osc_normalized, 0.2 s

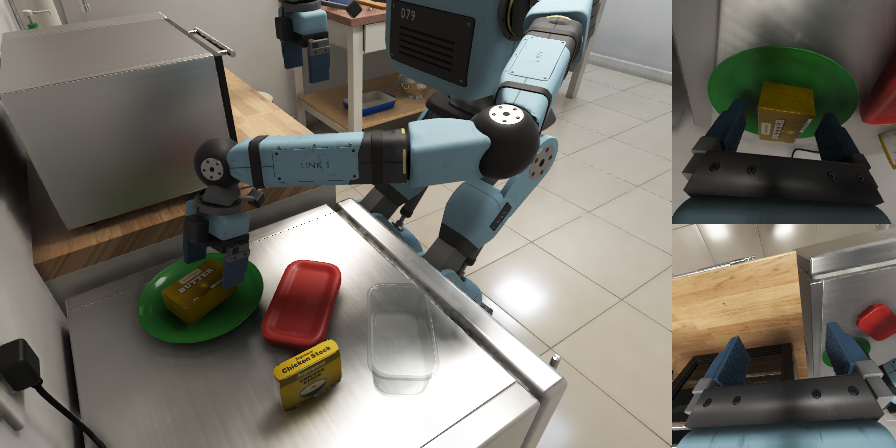R 505 81 1117, 0 0 -100, 0 100 0, 94. L 799 281 904, 30 11 -95, -35 94 0, 86. Camera 886 834 1376, -40 -69 -60, -85 52 -3

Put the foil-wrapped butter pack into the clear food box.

[0.000, 0.000, 0.000, 0.000, 0.000, 0.000, -1.00, 0.008, 0.002, -0.027, 0.000, 0.000, 0.000, -0.84]
